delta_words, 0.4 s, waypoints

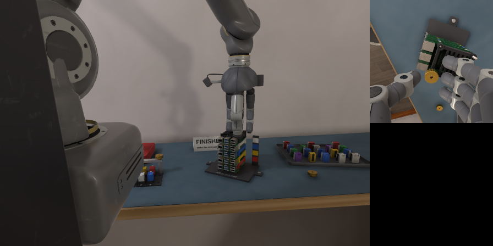R 152 158 591, 0 100 0, 33 0 94, 33, tips 0 -30 176, 30 26 178, 0 27 178, -30 26 178. Base. Camera 310, -1 23 97, 100 4 0

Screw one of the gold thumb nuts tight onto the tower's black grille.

R down 1 away 1 close 9t500508500i500493500m500494500r500493500 B500500500
